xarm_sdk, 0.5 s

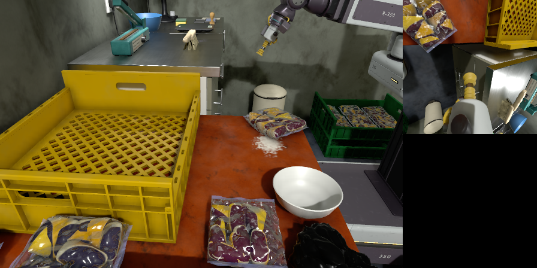R 618 122 214, 46 10 -88, 85 25 47, 40. Camera 734 1070 462, 7 -86 -51, -100 -8 -1
arm.set_servo_cartesian([617.9, 122.4, 214.5, 151.8, 1.9, 105.2])
arm.set_gripper_position(850)

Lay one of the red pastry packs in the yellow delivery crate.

arm.set_servo_cartesian([595.3, 170.7, 193.3, 153.6, -1.8, 103.9])
